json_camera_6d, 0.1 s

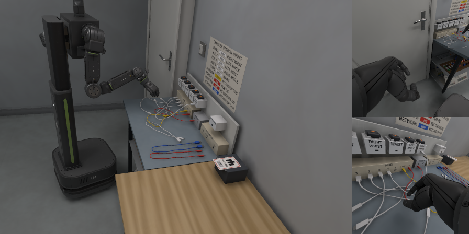R -135 -146 1737, 16 64 75, 80 36 -48, 3, tips 13 28 104, 13 51 105, 5 37 62, -8 34 55, -18 33 50. L -615 -504 2098, 8 100 -1, -95 7 -32, 15, tips 14 -20 90, 14 -58 91, 6 -37 62, -8 -34 56, -18 -33 50. Base. Camera 843, 10 -86 -49
{"right": {"position": [-0.135, -0.146, 1.737], "rotation": [0.580, -0.676, 0.455, 0.799, 0.365, -0.478], "gripper": 0.003, "thumb": [0.013, 0.028, 0.104], "index": [0.013, 0.051, 0.105], "middle": [0.005, 0.037, 0.062], "ring": [-0.008, 0.034, 0.055], "little": [-0.018, 0.033, 0.050]}, "left": {"position": [-0.615, -0.504, 2.098], "rotation": [0.314, -0.033, -0.949, -0.946, 0.073, -0.315], "gripper": 0.015, "thumb": [0.014, -0.020, 0.090], "index": [0.014, -0.058, 0.091], "middle": [0.006, -0.037, 0.062], "ring": [-0.008, -0.034, 0.056], "little": [-0.018, -0.033, 0.050]}, "base": [0.000, 0.000, 0.000]}

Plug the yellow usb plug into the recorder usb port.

{"right": {"position": [-0.152, -0.109, 1.675], "rotation": [0.552, -0.681, 0.481, 0.823, 0.353, -0.446], "gripper": 0.008, "thumb": [0.013, 0.025, 0.105], "index": [0.013, 0.054, 0.105], "middle": [0.005, 0.037, 0.063], "ring": [-0.008, 0.034, 0.056], "little": [-0.018, 0.033, 0.050]}, "left": {"position": [-0.615, -0.504, 2.097], "rotation": [0.315, -0.032, -0.949, -0.946, 0.073, -0.316], "gripper": 0.015, "thumb": [0.015, -0.020, 0.090], "index": [0.014, -0.059, 0.092], "middle": [0.006, -0.037, 0.061], "ring": [-0.008, -0.034, 0.056], "little": [-0.018, -0.033, 0.050]}, "base": [0.000, 0.000, 0.000]}
